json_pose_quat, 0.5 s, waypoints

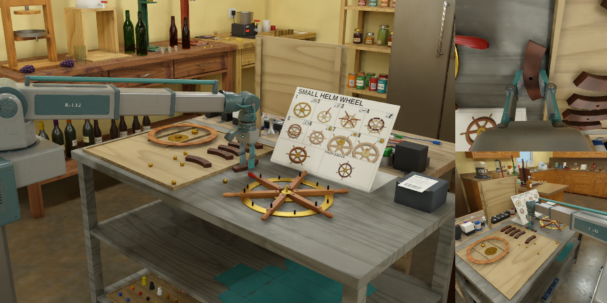R 778 -279 20, 0 0 -100, -1 100 0, 28. Camera -557 -1486 703, 67 66 -33, 70 -72 0
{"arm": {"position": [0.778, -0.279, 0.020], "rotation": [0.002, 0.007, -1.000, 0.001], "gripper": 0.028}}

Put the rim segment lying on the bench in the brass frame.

{"arm": {"position": [0.771, -0.293, 0.067], "rotation": [-0.001, 0.007, -1.000, 0.000], "gripper": 0.017}}
